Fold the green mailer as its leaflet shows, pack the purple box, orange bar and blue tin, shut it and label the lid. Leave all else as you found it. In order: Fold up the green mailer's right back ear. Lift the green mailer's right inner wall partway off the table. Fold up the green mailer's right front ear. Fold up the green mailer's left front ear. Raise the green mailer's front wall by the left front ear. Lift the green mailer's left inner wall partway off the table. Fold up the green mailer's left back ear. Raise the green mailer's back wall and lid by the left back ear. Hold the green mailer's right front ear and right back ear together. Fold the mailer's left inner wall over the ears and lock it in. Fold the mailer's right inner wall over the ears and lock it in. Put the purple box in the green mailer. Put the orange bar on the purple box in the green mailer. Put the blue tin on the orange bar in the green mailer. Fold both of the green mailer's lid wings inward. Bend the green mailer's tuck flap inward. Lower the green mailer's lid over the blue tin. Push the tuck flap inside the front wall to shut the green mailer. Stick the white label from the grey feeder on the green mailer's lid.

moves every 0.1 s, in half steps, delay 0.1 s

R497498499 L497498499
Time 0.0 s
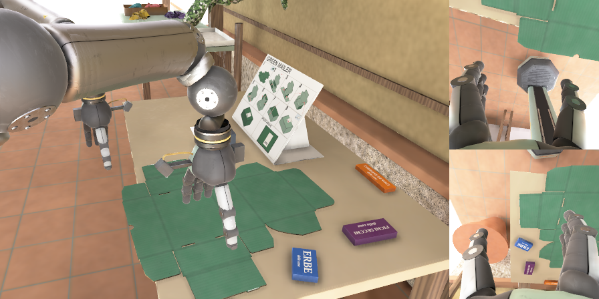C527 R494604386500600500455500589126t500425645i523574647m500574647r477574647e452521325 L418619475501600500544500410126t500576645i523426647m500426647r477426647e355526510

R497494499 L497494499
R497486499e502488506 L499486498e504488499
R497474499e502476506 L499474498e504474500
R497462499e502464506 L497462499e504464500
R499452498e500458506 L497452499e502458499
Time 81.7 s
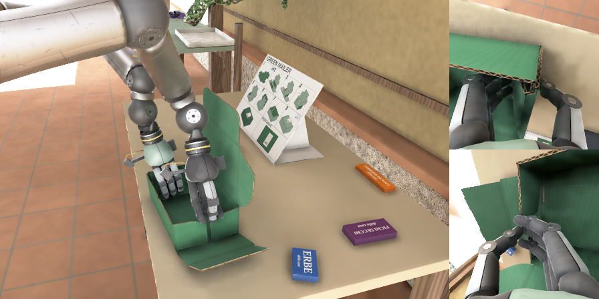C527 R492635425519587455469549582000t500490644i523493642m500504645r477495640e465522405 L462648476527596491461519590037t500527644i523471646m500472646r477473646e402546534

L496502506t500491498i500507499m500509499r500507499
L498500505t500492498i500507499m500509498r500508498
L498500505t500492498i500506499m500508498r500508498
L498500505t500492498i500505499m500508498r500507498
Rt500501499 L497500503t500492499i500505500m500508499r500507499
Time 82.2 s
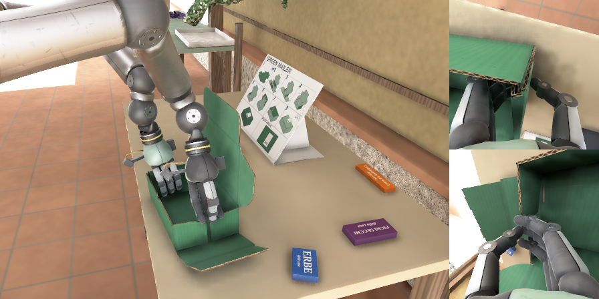C527 R492635425519587455469549582000t500490644i523493642m500504645r477494640e465522405 L461649478526596493461517590017t500517642i523480645m500482645r477482644e401546535

Lt500492499i500505500m500507499r500507499
Rm500505502 Lt500492498i500505499m500507499r500507499
Lt500491497i500506499m500507498r500508498
L501498497t500490497i500506499m500507499r500508499
Lt500489496i500505499
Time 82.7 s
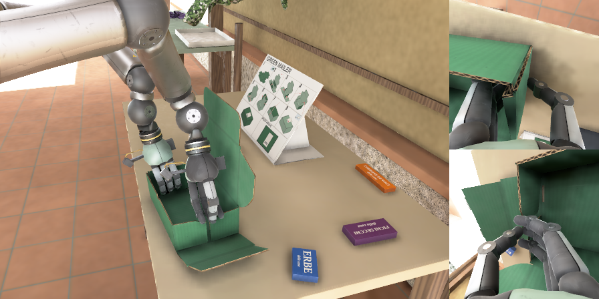C527 R492635425519587455469549582000t500489643i523493642m500504645r477494640e465522405 L461649479526596493461517590006t500512642i523487644m500489644r477488644e401546535

R494512496i500509504r500513506 Lt500488495i500504499m500506498r500507498
R491484499501500504500t500496500i500515505m500510502r500517506 Lt500487495i500505499m500508498r500509497
R490456508506500504500t500485501i500524505m500519502r500520506 Lt500486494m500508497
R488454529517498506500t500479501i500525503m500521501r500520503 Lt500485493i500506498m500509497r500510496
R483470550530498510500t500483501i500519501r500518502 Lt500484493i500507497m500510496r500511496
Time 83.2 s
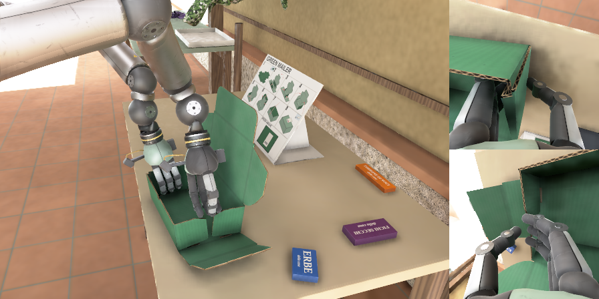C527 R491628429517591461467542584023t500479644i523514646m500520647r477513646e466515401 L462649478526596493461517590004t500511642i523489644m500489645r477490645e401546535

R482482559533498513500t500490500i500512500 Lt500486494m500509497r500509497
R484484562535496512500t500497500m500502499
R485486564537496511500r500503500e525510455 Lr500510496
R482488563535498512500t500501500 Lt500485493i500508497m500510496
R483490561535498512500m500499500
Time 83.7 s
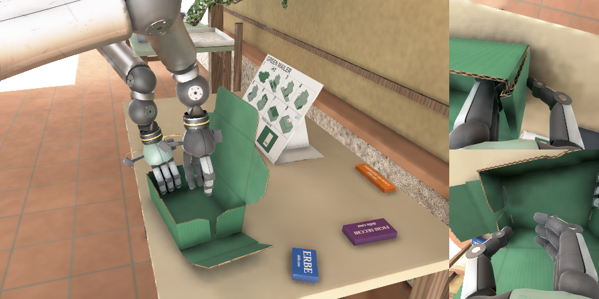C527 R486624447507599492461510592039t500470645i523525646m500528647r477525647e472514389 L461649478526596493461517590004t500511643i523489644m500490645r477490645e401546535

R480492564535496512500
R474500575529498512500t500501500m500499500
R468508588520498512500t500501500m500499500
R464514594514498514500
R465514591513498512500t500502500m500499500e481536555
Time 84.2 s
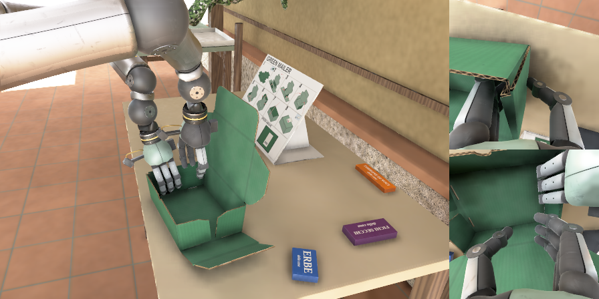C527 R479625470495599515460484590037t500471645i523526646m500527647r477526647e472522392 L461649478526596493461517590004t500511643i523489644m500490645r477490645e401546535

R478508554509500507500e487522533
R491502514e496506510
Re499502503
hold
Lt500485494i500509496m500509497
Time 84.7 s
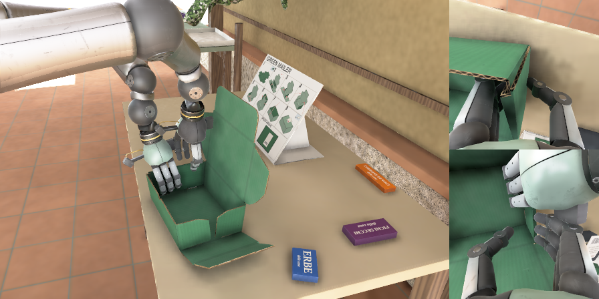C527 R477626477492598519461479590035t500473645i523526646m500526647r477526647e471524396 L461649478526596493461517590004t500511643i523489644m500490645r477490645e401546535

hold
hold
R496498495 L497498499
hold
R499498496
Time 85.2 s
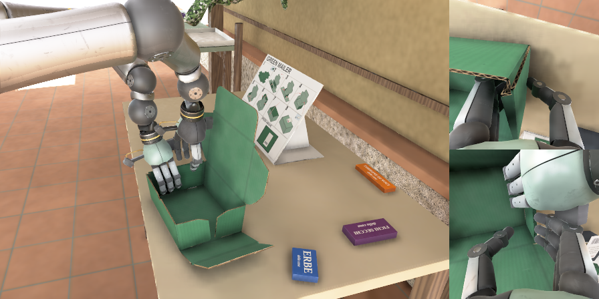C527 R476626477492598519461479590035t500473644i523526646m500526647r477526647e471524395 L461649479526596493461517590004t500511643i523489644m500490646r477490645e401546535

hold
hold
R503518501500496500500
R506534504500494500500
R506536498
R505526491
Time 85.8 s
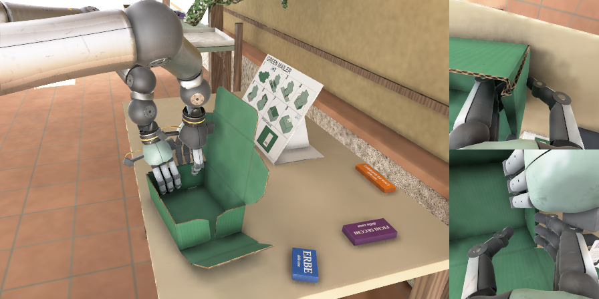C527 R477631478491598519458479588035t500473644i523526646m500526647r477526647e470527397 L461649479526596493461517590004t500511643i523489644m500490646r477490645e401546535

R505530485 L499498498
R506536483i500498500m500497500r500497500 Lt500484493i500511495m500510496r500511496
R509544479i500497501 Lt500482491i500513494m500512495r500513495
R508552477i500495501r500495500 Lt500479488i500514493m500513494r500514493
R508552477m500494500r500494500 Lt500478488i500515493m500514494r500515493
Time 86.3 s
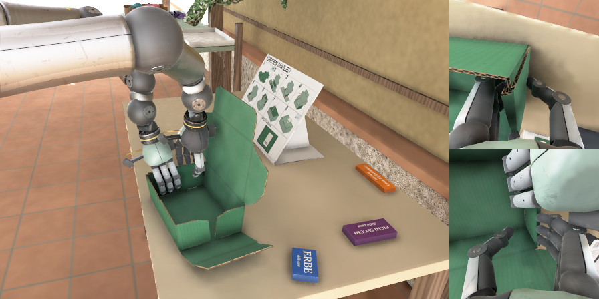C527 R478632478490597523458475587039t500473644i523530646m500530646r477530646e471529395 L461649478526596493460517590004t500511644i523490644m500490646r477490646e401547535

R507552480i500492501m500492500r500492500 Lt500476487i500516492m500515493r500516492
Rm500491501r500491500
R503502501500500500500t500497500i500494501m500494501r500494500 L503502501500500500500
hold
Ri500495501m500495500r500495500 L500500500
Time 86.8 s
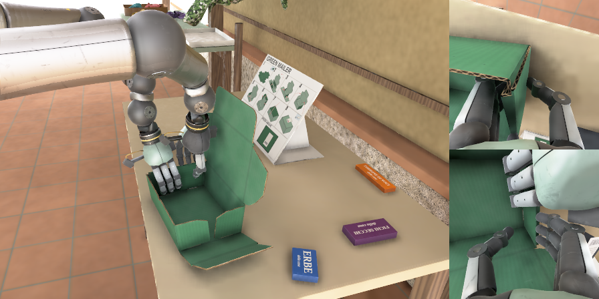C527 R478632478487595527458470586037t500472645i523527647m500527647r477527647e473530392 L462649479527596493461517590003t500511643i523490644m500490646r477490646e401547535

R497504493r500499500
Rm500498500r500500501
R497506493t500501500i500496500m500497500r500499500
R497500493490502496500i500496499
R494494491482504492500t500504499i500495498m500496499r500497499
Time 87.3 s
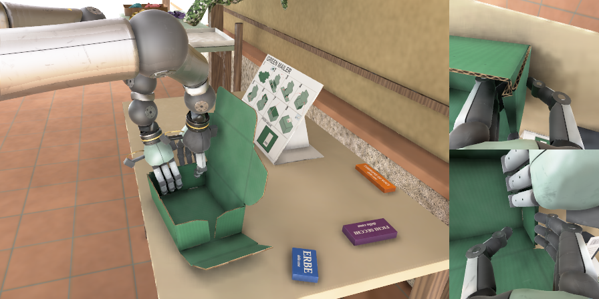C527 R478632478488596525458472586038t500470645i523526648m500526647r477526647e473530393 L462649479527596493461517590003t500511643i523490644m500490646r477490646e401547535

R494500491484502493500t500505499
R496512491t500502501i500499499m500499499r500499500
R501518487t500500501 L498502501
R502524484 L498506501t500478488i500516492m500515494r500517492
R502530484r500499500 L498508501
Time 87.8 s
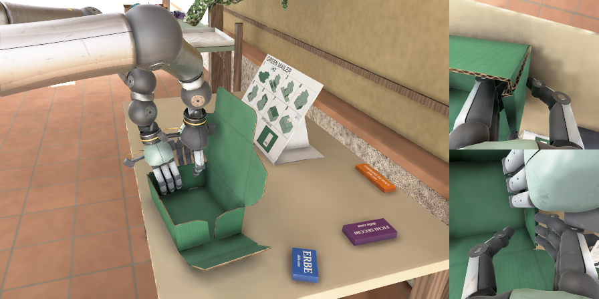C527 R478631478492598519458479588036t500473645i523527646m500527646r477527646e470528398 L462649478527596493461517590003t500511643i523490644m500490646r477490646e401547535

R502536482 L498510501
R503542481i500497501
R504546479i500496501m500496501r500497501
R503548480i500494501m500495501r500496501
Rm500494501r500494501
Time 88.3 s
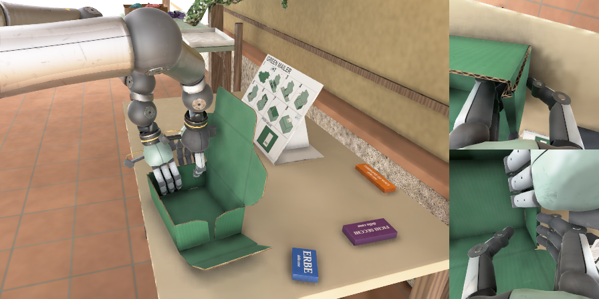C527 R478632477490597523458475587039t500473645i523530646m500530646r477529646e471530395 L462649478527596494461517590003t500511643i523490644m500490646r477490646e401547535

Ri500492501m500493501
Ri500491501m500492501r500493501
Ri500490501m500491501r500492501
R502550482485502495500i500490501
R502552484i500489501m500491500r500492500
R502554484m500491500r500492500
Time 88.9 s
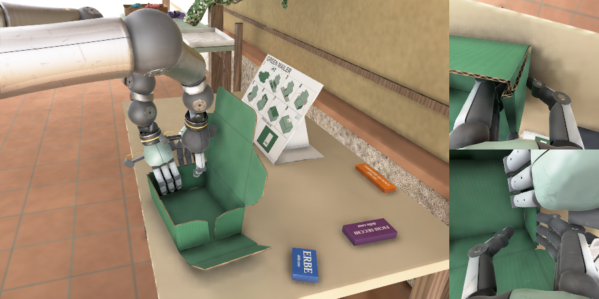C527 R478632478490597523458475587037t500473645i523529646m500528647r477528647e472530395 L462649478527596493461517590003t500511643i523490644m500490646r477490646e401547535

R503502501500500500500t500499500 L503502501500500500500t500478489i500517491
hold
Ri500492499
Ri500495499r500498499
Ri500496499m500498499r500500499
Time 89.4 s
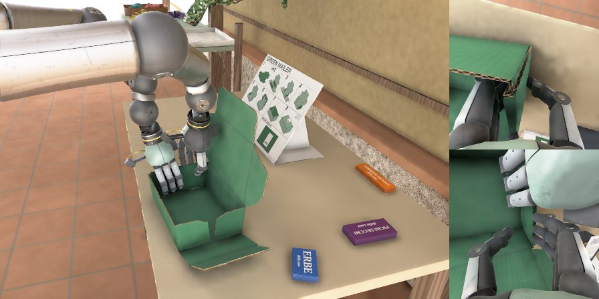C527 R479631479488596525458472586032t500472645i523523648m500522647r477522647e472530394 L463649479527596493461517590003t500511643i523491644m500490646r477490646e401547535

Rt500502500i500495499m500496499r500498499
R499502487492504497500t500501500i500497499m500499499r500501500
R500496483485506495500
R502496482487506494500i500498498m500499499r500501500
R501502487m500498499r500501499
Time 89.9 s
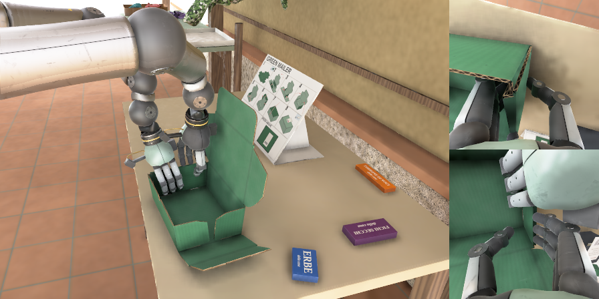C527 R479631478492598519460479589033t500473645i523525648m500524647r477524647e470528397 L463649478527596493461517590003t500511644i523491644m500490646r477489646e401547535

R501508487m500498499
R502514488497500499500
R500516489r500499500
hold
hold
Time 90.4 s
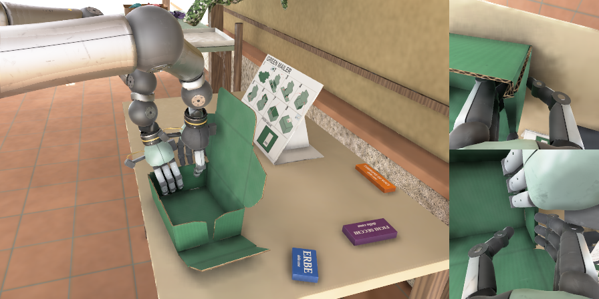C527 R479631478492598519461480590035t500473645i523526646m500526646r477526646e471529397 L463649478528596493461517590003t500511644i523491644m500490646r477489646e401547535

hold
R500498489 Lr500519491
R500488489r500498500
R502490488i500493499
R503496490m500496499
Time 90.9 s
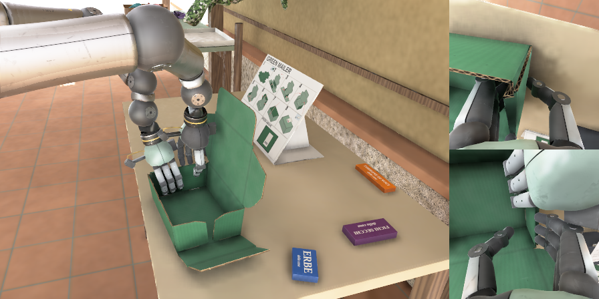C527 R479630476493598518461481590033t500473645i523523646m500524646r477525646e471528396 L463649478527596493461517590003t500511644i523491644m500490646r477489646e401547535

R500506494i500499500m500501500r500500501
R499510498i500503501r500501500
R499512498i500504501
R499512498i500504501
hold
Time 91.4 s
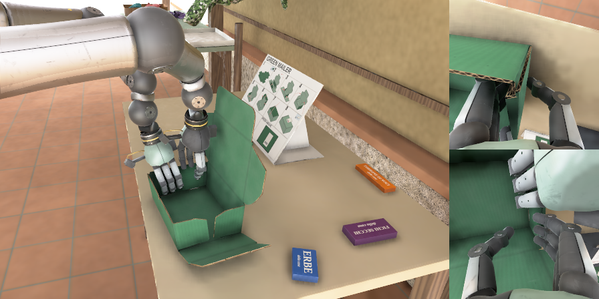C527 R479633476493598517461481590033t500473645i523524647m500524646r477524646e471529396 L462649478527596494461517590003t500511644i523491644m500490646r477490646e401547535

R497504499i500502500m500502501
Ri500502500
Ri500502500
Ri500502500
R500492494m500501500
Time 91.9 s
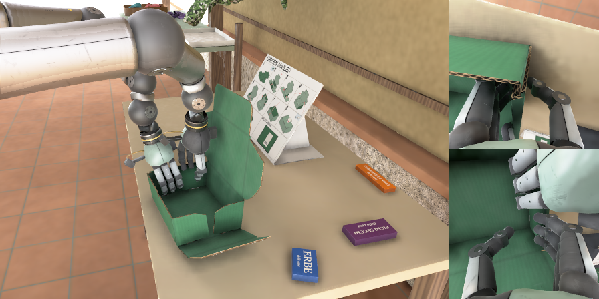C527 R479633476493598518461481590034t500473645i523525646m500525647r477525646e471530396 L462649479527596493461517590003t500511644i523491644m500491646r477490646e401547535

R503484490
R501480497
R496484506i500499500e491488514
R494490507i500499500
hold
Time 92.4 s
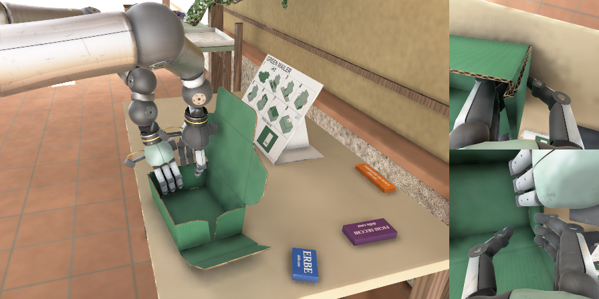C527 R479630476493598517460481590035t500473645i523526646m500526647r477525646e471527396 L462649478527596494461517590003t500511644i523491644m500491646r477490646e401547535

hold
R500498496
R501498497
R499496503501500502500
R498496505503498503500
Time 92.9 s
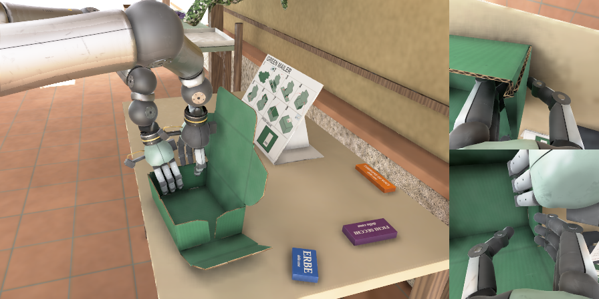C527 R479629476492598517461481590035t500473645i523525646m500526647r477525646e470527397 L462649478527596494461517590003t500511644i523491644m500491646r477490646e401547535

R497498503
hold
R497504499
R499510498
R499512498
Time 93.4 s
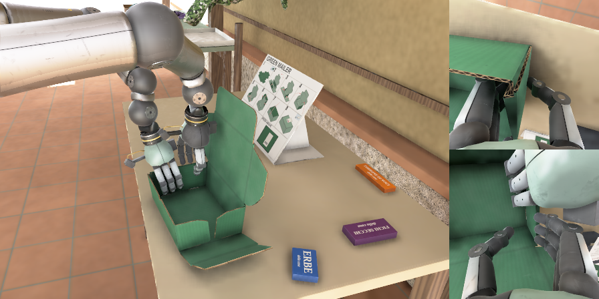C527 R479630477491598519460479589035t500473645i523525646m500526647r477525646e470528397 L462649478527596494461517590003t500511644i523491644m500491646r477490646e401547535

R499512498m500499500
hold
Ri500501501
Rr500501501
Ri500502501m500497501
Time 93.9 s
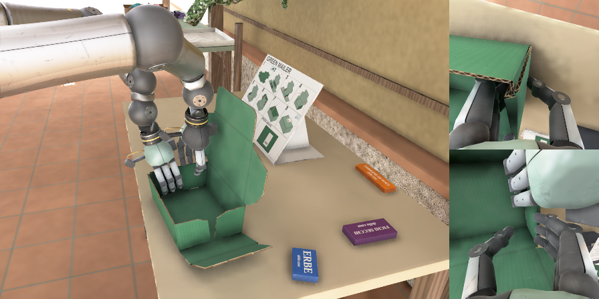C527 R479631477491598520460478589036t500473645i523524646m500527646r477525646e471528396 L462649479527596494461517590003t500511644i523491644m500491646r477490646e401547535

Lt500480490m500511495r500516492
Lt500486494i500513493m500508497r500513494
Ri500503501r500502501 Lt500489496i500511495m500506498r500511495
Rm500496500 Lt500491497i500509496m500505498r500510496
Lt500492497i500507497r500509496
Rm500495500 Lt500493498i500506498m500504499
Ri500503500 Lt500494498i500505498m500503499r500508497
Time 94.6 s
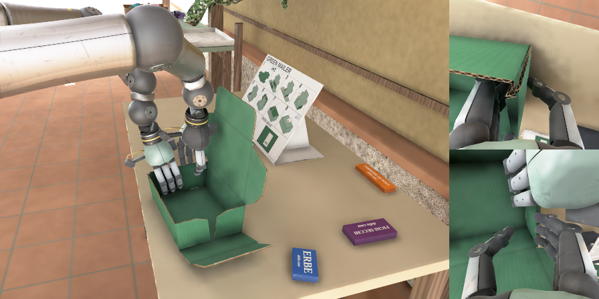C527 R479631477491598520460478589036t500473645i523524647m500527647r477525647e471528396 L462649478527596494461517590004t500512644i523491644m500490646r477490646e401547535

Ri500504500 Li500504498
Rm500494500r500503500 Lt500495498r500507497
R499512496i500504501 Li500504499m500503499
R499518496
R500524494
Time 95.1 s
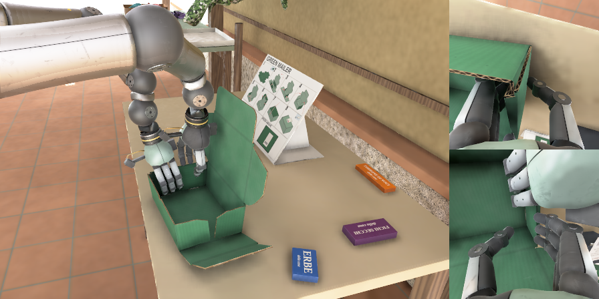C527 R479631478491597520460478589036t500473645i523525646m500527646r477525646e471528396 L462649478527596494461517590005t500513644i523490645m500490646r477490646e401547535

R501532491m500494500 Li500503499
R501538491r500504501
R501544491i500505502m500493501 Lm500502499
R501548491m500492501
R502548488m500491501
